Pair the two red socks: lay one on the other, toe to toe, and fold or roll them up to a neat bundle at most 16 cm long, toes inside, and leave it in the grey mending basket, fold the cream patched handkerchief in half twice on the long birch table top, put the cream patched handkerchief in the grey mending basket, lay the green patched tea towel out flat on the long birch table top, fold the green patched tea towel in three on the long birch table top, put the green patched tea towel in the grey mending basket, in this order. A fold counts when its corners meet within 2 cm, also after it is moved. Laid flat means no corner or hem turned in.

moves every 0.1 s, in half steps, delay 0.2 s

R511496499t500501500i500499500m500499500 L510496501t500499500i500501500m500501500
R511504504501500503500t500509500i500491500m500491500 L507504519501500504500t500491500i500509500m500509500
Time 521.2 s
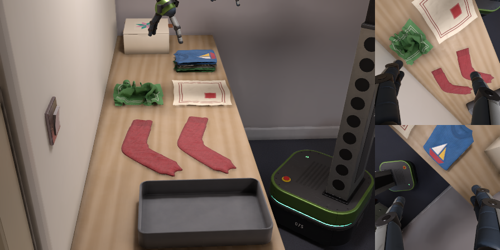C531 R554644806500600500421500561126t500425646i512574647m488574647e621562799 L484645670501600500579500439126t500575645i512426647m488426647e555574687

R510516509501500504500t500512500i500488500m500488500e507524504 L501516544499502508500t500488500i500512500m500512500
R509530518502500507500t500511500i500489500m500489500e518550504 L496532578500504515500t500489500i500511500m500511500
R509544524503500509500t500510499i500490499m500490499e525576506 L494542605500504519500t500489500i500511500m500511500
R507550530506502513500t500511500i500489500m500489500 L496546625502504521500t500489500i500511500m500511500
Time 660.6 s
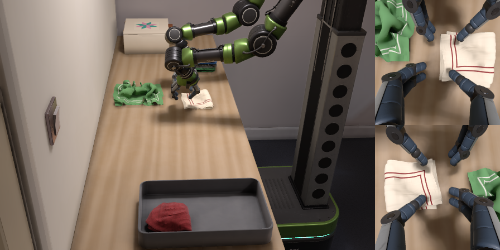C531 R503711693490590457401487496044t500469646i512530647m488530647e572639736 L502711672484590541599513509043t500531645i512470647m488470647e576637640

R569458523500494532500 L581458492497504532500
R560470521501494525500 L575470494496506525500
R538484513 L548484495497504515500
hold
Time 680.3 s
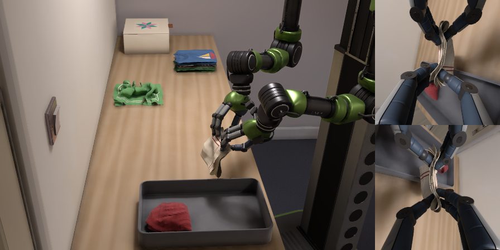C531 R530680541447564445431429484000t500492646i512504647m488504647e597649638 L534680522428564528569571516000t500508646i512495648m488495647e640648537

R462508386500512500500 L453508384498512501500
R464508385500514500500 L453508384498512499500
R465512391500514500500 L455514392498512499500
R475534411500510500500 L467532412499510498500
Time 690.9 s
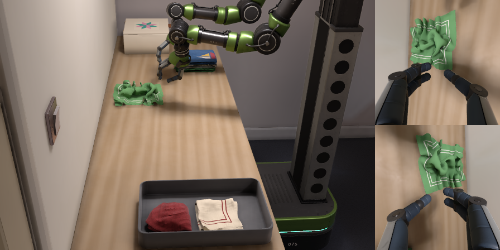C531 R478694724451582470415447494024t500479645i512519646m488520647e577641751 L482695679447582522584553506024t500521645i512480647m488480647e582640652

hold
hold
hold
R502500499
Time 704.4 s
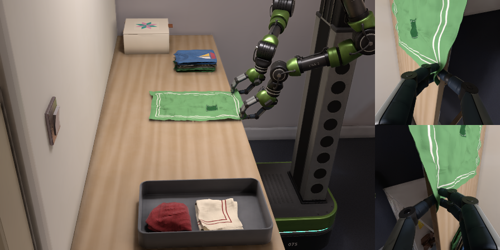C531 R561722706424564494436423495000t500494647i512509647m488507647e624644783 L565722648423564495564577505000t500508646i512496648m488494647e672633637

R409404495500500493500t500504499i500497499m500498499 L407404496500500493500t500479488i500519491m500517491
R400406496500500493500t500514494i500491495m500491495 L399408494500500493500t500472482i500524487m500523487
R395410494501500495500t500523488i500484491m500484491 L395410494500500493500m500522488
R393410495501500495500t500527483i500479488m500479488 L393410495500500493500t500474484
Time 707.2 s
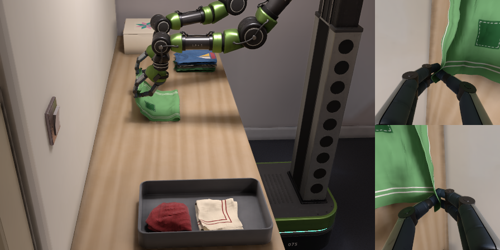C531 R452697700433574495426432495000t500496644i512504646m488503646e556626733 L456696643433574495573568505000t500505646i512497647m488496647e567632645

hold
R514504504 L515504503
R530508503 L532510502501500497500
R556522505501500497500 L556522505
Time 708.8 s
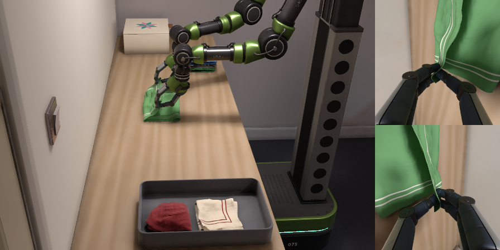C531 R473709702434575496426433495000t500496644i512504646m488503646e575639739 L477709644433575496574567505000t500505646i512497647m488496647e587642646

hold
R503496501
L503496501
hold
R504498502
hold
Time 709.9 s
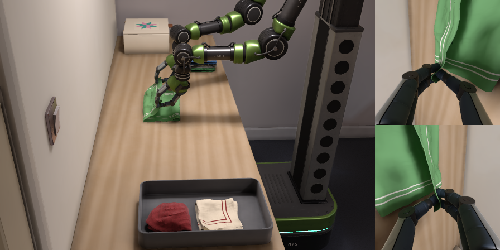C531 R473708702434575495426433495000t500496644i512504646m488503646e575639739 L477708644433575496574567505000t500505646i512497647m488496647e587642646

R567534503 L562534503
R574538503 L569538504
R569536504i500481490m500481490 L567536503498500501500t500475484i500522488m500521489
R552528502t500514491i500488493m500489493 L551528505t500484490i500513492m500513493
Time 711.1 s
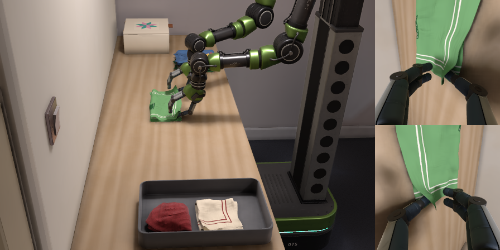C531 R490718702434575496426433495024t500479645i512520646m488520646e589645743 L493718645433574495574567505024t500521646i512481647m488480646e602647646

R498494545 L503492457
R497482550499500498500 L504482451501500497500
R497466546500500496500 L504466456500500493500
R493444527502500487500 L498444473501498486500
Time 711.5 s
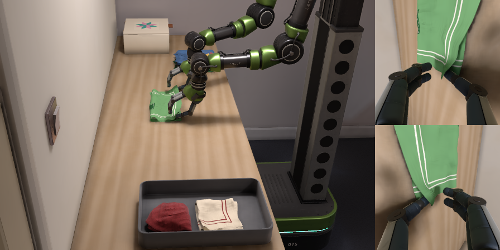C531 R490717706434575495426433495023t500480645i512519647m488519647e590645745 L493717641433574495574567505022t500521646i512481647m488481646e602647645

R485426506501500478500 L486424492501498478500
R465412479502500471500 L466412517502500471500
R450412462503500466500 L448412535501500467500
R449426456502500468500 L448426537502500468500
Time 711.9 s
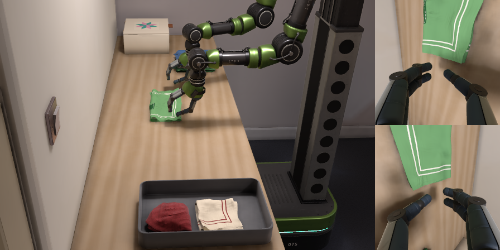C531 R489709712438579495422438495023t500480645i512519647m488519647e589645746 L493709636439579495579562506022t500520645i512481647m488481646e599646644

R460444463504500475500 L458444531501500474500
R479466480501500486500 L476466519
R495480491500500493500
L502492503
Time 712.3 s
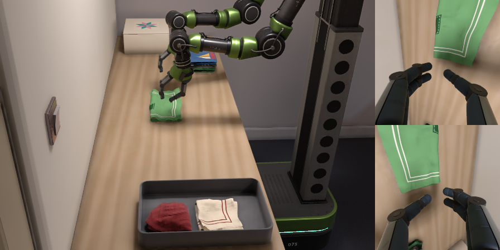C531 R481697706454588497412453494023t500480645i512519647m488519647e572638739 L485697641454589496588546506022t500520645i512481647m488481646e582640645

R503496501
hold
hold
hold
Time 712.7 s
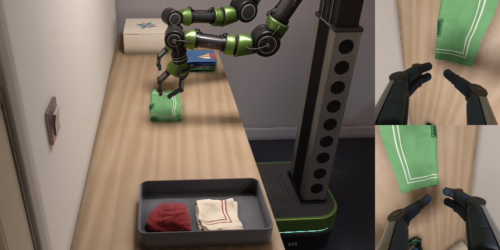C531 R480694704456590497410456494023t500480645i512519647m488519647e569636738 L484694642456590496590544506022t500520645i512481647m488481646e579639645

hold
R503500501 L503500501
R503500501 L503500501
hold
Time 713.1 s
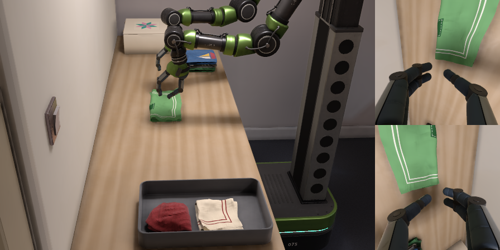C531 R479695704456590497410456494023t500480645i512519647m488519647e568636738 L484695642456590496590544506022t500520645i512481647m488481646e579639645

hold
R500504500t500496500i500504500m500504500 L499504503t500504500i500496500m500496500
R500512500t500487500i500513500m500513500 L499512503t500512500i500487500m500487500
R498524501t500483500i500517500m500517500 L496524505502500499500t500517500i500482500m500482500
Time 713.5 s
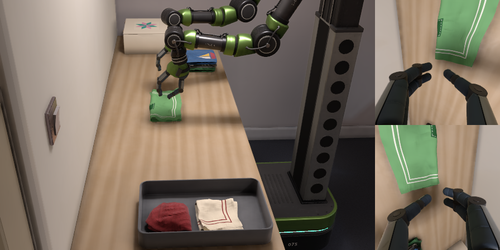C531 R480695704456590497410456494023t500480645i512519647m488519647e568636738 L484695642456590496590544506022t500520645i512481647m488481646e579639645

R497536499i500514500m500514500 L496534505i500486500
R497544499 L491542505m500492500
R496548498 L491546505
R495548499499500498500 L492548507499500498500
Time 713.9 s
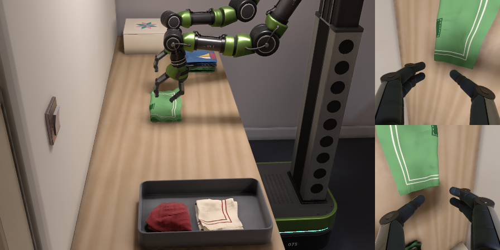C531 R479699704456590497410456494052t500465645i512533647m488533647e568635738 L483699642456590497590544506052t500535646i512466647m488466647e578638645

R495548499 L492548507
R495548499 L492548507
R496548498 L492548507502500499500
R496546498 L494546506
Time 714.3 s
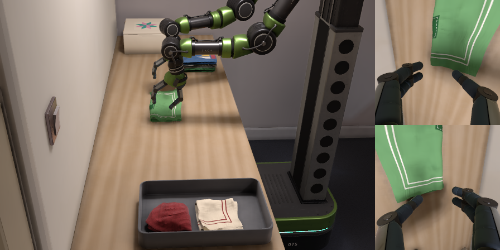C531 R478707704457590497410457494057t500462645i512536647m488536647e565633737 L481707643457590497590543506057t500538645i512464647m488464647e575637645

R499542498 L496542505
R500534500 L498536504
R503526501 L501526502
R507516500 L505514501
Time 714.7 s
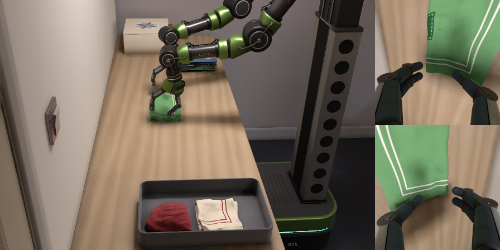C531 R477716703457590497410457494057t500462645i512537647m488536647e561630735 L480715644458591497590542507057t500538645i512464647m488464647e571634645

R515508503 L517506502
R539506503t500497501 L540506502
R565506504 L566504501t500503501
R593504504t500494501 L592504502t500505501
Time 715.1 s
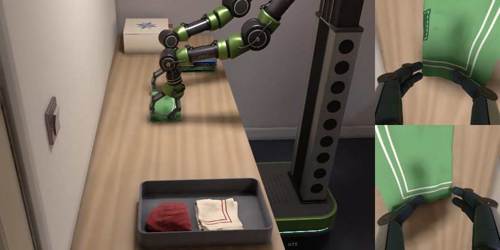C531 R477718703457590497410457494054t500466645i512537647m488536647e560629734 L480718645458591497590542507055t500536645i512464647m488464647e570634646

R610504506t500492501 L611502505t500507501
R619504505t500490501 L620502504
R621504506t500490501 L623504505t500508501
R620504507t500489501 L622504503t500508501
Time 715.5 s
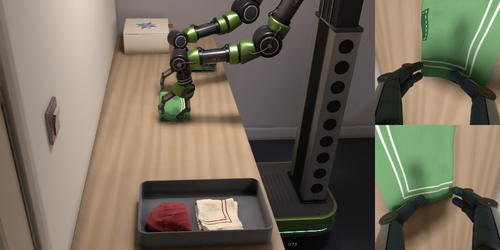C531 R489719703457590497410457494052t500467645i512537647m488536647e574638739 L492719645458591497590542507053t500534645i512464647m488464647e585641646

R619506505t500489501 L620504504t500508501
R619506505t500489501 L622504503t500509500
R620506507t500489501 L622504503t500510500
R621506506t500488501 L623504505
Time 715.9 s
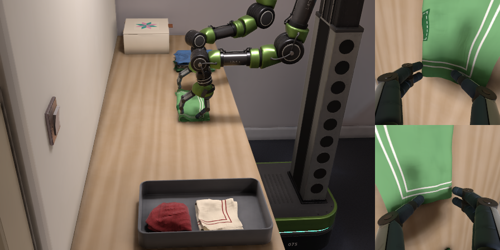C531 R509718704457590496410457494055t500465645i512537647m488536647e592646745 L512718645458591497590542507054t500535645i512464647m488464647e605647646

R620506507t500488501 L622504503
R614506505t500488501 L616506504t500509501
R604506507t500487501 L604504504
R577504506 L578502503
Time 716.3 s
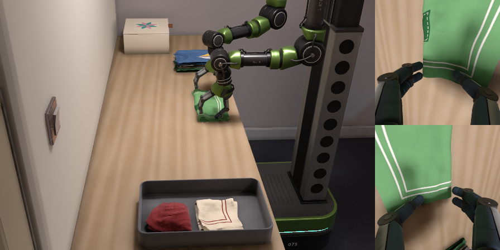C531 R528718704457590497410457494056t500464645i512537647m488536647e607648752 L532718646458591497590542507057t500537645i512464647m488464647e625648646

R552498507 L554496501
R530484503 L531480501
R522470501500500504500t500485500i500504500m500504500 L522468501500500504500t500511500i500495500m500495500
R529462502501500513500 L527460503499500514500
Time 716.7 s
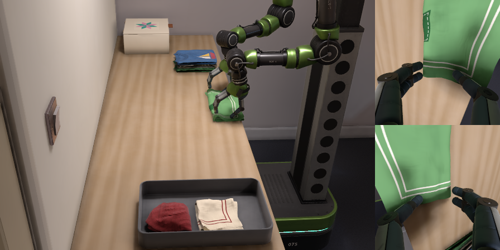C531 R542718705457590497410457494058t500461646i512537647m488536647e616648759 L546718646458591497590542507059t500540646i512464647m488464647e638647646

R544462504500500523500t500498499i500504500m500504500 L544464504498500524500t500499500m500496500
R564472507499500533500t500507500 L563472505497500534500t500494500
R576484507496500541500t500510500 L577482506496500541500
R580498507495498547500 L582498506497500546500
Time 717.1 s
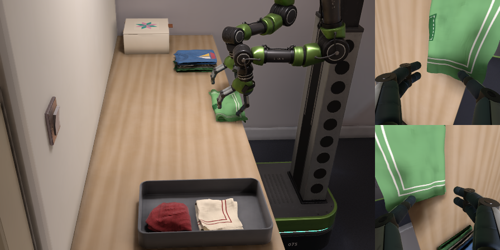C531 R546713705452588497413452494075t500448646i512540647m488540647e621648764 L550713647452588497588548507072t500549646i512460647m488459647e647645645

R577512506496498544500 L577512506497500546500
R563522505496498537500 L563522505499500538500
R544526504496500525500 L545524502499500526500
R523520503496500514500 L523518500500500516500
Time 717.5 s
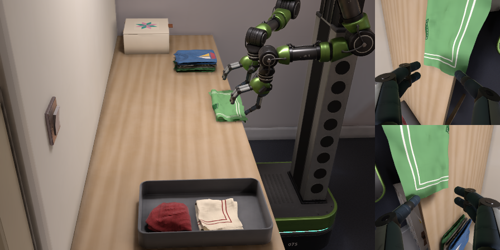C531 R559711706431573496428431495067t500457646i512541647m488541647e627644781 L563711648432573495573568505067t500543646i512459647m488459647e670635641

R510512501499500505500
hold
hold
hold
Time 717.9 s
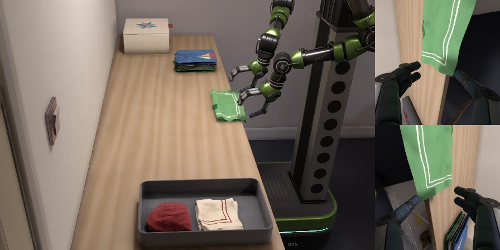C531 R564714707423564494436423496066t500457646i512541647m488541647e624643787 L568714648424564495564577505066t500543646i512459647m488459647e677629636

R506518499 L508518502
R511538496 L513538502
R509562495 L510562501
R499570494 L498570501
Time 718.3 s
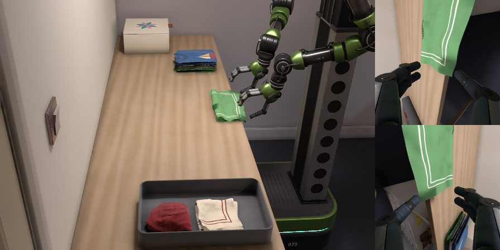C531 R565716707423564494436423496066t500458646i512541647m488541647e623643787 L569716648424564495564577505066t500543646i512459647m488459647e677629636

R479560496 L477560500
R460540495t500504500i500496500m500496500 L460540498t500496500i500504500m500504500
R454518497t500505500i500495500m500495500 L452518498i500505500m500505500
R460506498i500495500m500495500 L460506498t500495500m500505500
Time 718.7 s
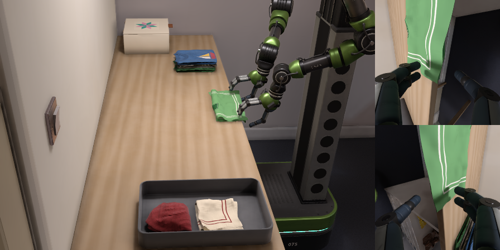C531 R564726705423564494436423495066t500458646i512541647m488541647e622644783 L568726648423564495564577505066t500543646i512459647m488459647e673632636

R476498498t500505500i500495500m500495500 L476498498t500495500i500505500m500505500
R490496499t500505500i500495500m500495500 L490496499t500495500i500505500m500505500
R502494499t500505500i500495500m500495500 L502494499t500495500i500505500m500505500
R505494501t500505500i500495500m500495500 L505494501t500495500i500505500m500505500
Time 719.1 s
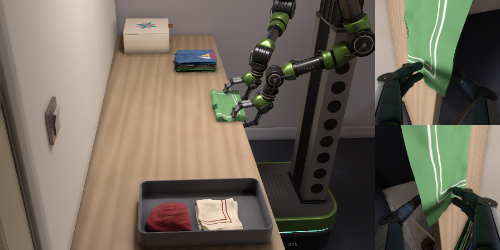C531 R557728705424564494436423496055t500463646i512535647m488535647e623645779 L561728648423564495564577505055t500537646i512464647m488465647e667636640

R505494501t500506500i500495500m500495500 L505494501t500494500i500505500m500505500
R505494501t500506500i500495500m500494500 L505494501t500494500i500506500m500505500
R505494501t500506500i500494500m500494500 L505494501t500494500i500506500m500505500
R505494501t500506500i500494500m500494500 L505494501t500494500i500506500m500505500
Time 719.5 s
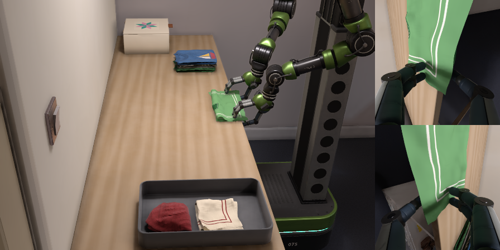C531 R558727705423564494436423496043t500470646i512530647m488529647e624645779 L562727648424564495564577505043t500531646i512470647m488470647e668636640

R505494501t500506500i500494500m500494500 L505494501t500494500i500506500m500505500
R507494500t500501500i500494500m500494500 L504494500t500494500i500506500m500505500
R506494499i500494500m500494500 L504494500t500494500i500506500m500505500
R504494500i500494500m500494500 L504494500t500494500i500506500m500505500
